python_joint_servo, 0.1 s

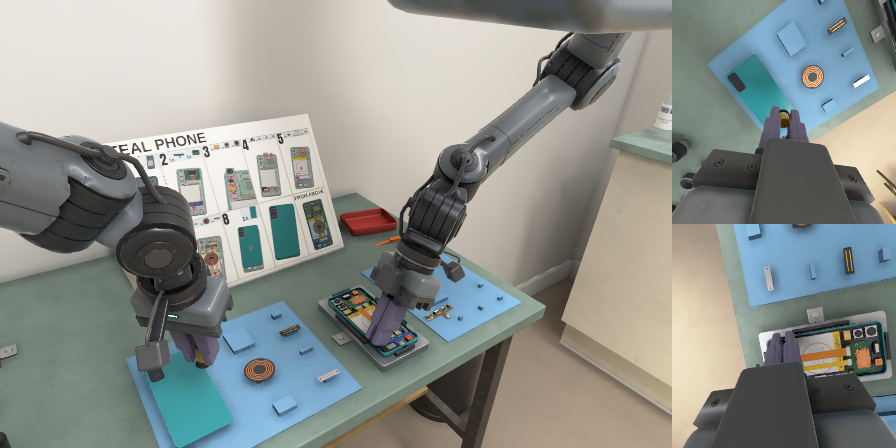R joints 32 34 -103 103 -21 -36 35, 181 -5 34, 0 44 -90, 100 -2 0, 6. L joints 16 71 -78 123 -22 -40 60, 225 256 101, 19 -19 -96, -70 -71 0, 14. Torso joints 617. Base. Camera -221 378 521, 71 -52 -47, -57 -82 4
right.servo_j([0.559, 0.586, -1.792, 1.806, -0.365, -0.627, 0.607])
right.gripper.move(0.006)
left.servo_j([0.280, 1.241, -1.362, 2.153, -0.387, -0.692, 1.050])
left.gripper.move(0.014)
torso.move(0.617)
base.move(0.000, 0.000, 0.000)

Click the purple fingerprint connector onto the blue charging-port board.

right.servo_j([0.559, 0.586, -1.792, 1.806, -0.364, -0.627, 0.606])
right.gripper.move(0.013)
left.gripper.move(0.000)
